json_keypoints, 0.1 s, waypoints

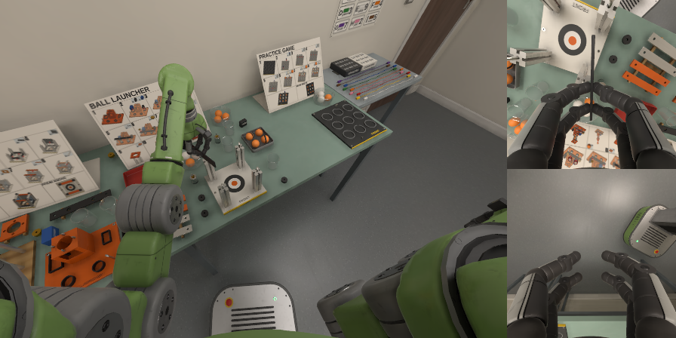R 228 -614 190, 0 0 -100, -47 88 0, 29, tips 19 -23 146, 18 23 147, -18 23 147, -18 -23 147. L 571 158 211, 0 1 -100, -71 70 1, 0, tips 18 7 146, 18 -7 146, -18 -7 146, -18 7 146. Base. Camera 105 -6 731, 58 -4 -81, -6 -100 0
{"right": {"points": [228.3, -613.8, 310.0, 239.7, -635.5, 190.0, 216.5, -591.8, 190.1], "thumb": [18.7, -22.7, 146.4], "index": [18.4, 22.7, 146.7], "middle": [-18.4, 23.0, 146.6], "ring": [-18.4, -23.0, 146.7]}, "left": {"points": [571.4, 156.6, 330.7, 564.0, 164.6, 210.7, 578.2, 150.6, 210.6], "thumb": [18.4, 6.8, 146.1], "index": [18.4, -6.5, 146.1], "middle": [-18.4, -6.6, 146.2], "ring": [-18.4, 6.9, 146.0]}, "base": [0.0, 0.0, 0.000]}

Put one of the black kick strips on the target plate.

{"right": {"points": [228.5, -613.8, 309.8, 240.1, -635.9, 189.8, 216.8, -592.1, 189.8], "thumb": [18.0, -23.3, 147.0], "middle": [-18.4, 23.4, 146.2], "ring": [-18.4, -23.0, 147.2]}, "left": {"points": [595.9, 8.2, 328.0, 591.7, 17.1, 208.0, 600.9, -0.7, 208.0], "thumb": [18.4, -16.4, 132.3], "index": [18.4, 25.4, 124.1], "middle": [-18.4, 25.4, 126.1], "ring": [-18.4, -25.1, 125.9]}, "base": [-0.1, -0.3, 0.000]}
